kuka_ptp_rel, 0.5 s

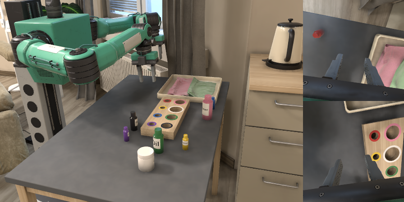R joints 91 28 -83 109 -92 96 -9, 530 -58 942, 9 1 -100, 100 0 9, 49. L joints 85 68 -75 128 91 -97 -31, 458 308 942, 8 0 -100, 100 -1 8, 46. Torso joints 539. Base. Camera 916 -1163 1355, -29 87 -41, 95 30 -4

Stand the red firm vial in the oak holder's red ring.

R: PTP_REL {A1 -1.43, A2 11.79, A3 1.33, A4 7.33, A5 2.70, A6 0.78, A7 -4.32}
R: GRIP(45.9)
L: PTP_REL {A1 -2.77, A2 6.40, A3 0.02, A4 7.94, A5 0.82, A6 1.13, A7 1.95}
